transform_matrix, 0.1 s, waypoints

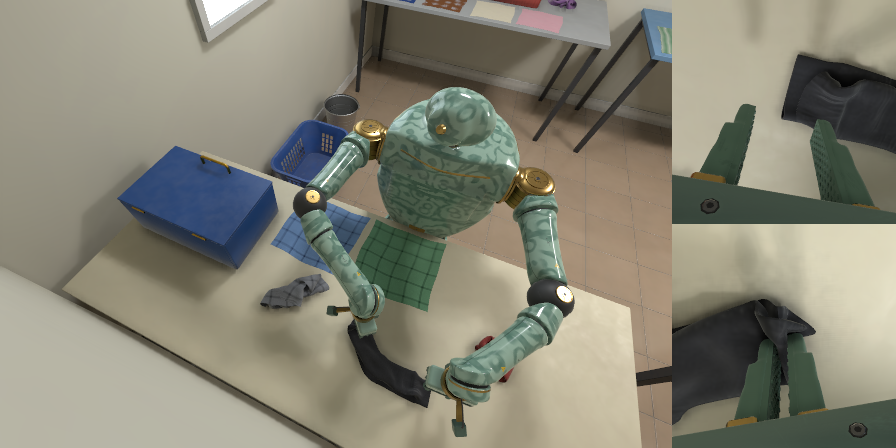R 578 -59 16, 1 0 -100, -77 -64 0, 6. L 661 192 71, 0 -1 -100, 6 -100 1, 42. Base. Camera 858 -20 960, -51 -23 -83, -42 91 1
right matrix: 0.642 -0.767 0.010 0.578 -0.767 -0.642 -0.004 -0.059 0.010 -0.005 -1.000 0.016; gripper: 0.006
left matrix: 0.998 0.059 -0.001 0.661 0.059 -0.998 -0.007 0.192 -0.002 0.007 -1.000 0.071; gripper: 0.042
base: 0.000 0.000 0.000

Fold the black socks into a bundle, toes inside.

right matrix: 0.639 -0.770 0.003 0.579 -0.770 -0.639 -0.005 -0.058 0.006 0.001 -1.000 0.020; gripper: 0.005
left matrix: 0.998 0.058 -0.004 0.662 0.058 -0.998 -0.007 0.191 -0.004 0.007 -1.000 0.070
